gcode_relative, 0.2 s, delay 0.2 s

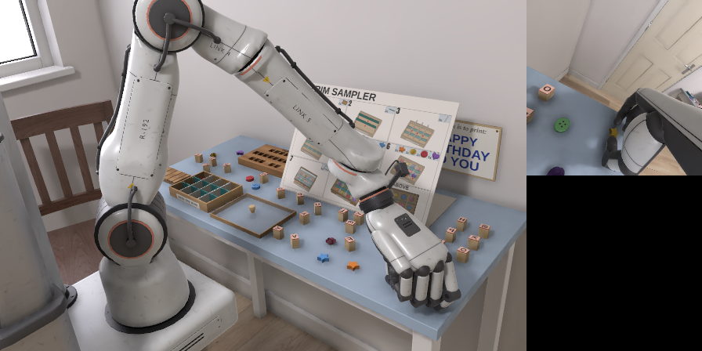R 393 -375 -2, -1 -2 -100, -19 -98 3, 15, tips 24 41 154, 25 92 156, 9 62 105, -14 57 94, -30 55 84. Base. Camera -289 -693 623, 63 64 -43, 68 -73 -8

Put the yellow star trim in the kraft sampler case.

G91 G1 X-0.2 Y0.0 Z1.3 A0.0 B0.0 C0.0 S13.0
M100 (thumb) 0.0 2.5 0.0
M100 (index) 0.3 -2.8 -0.3
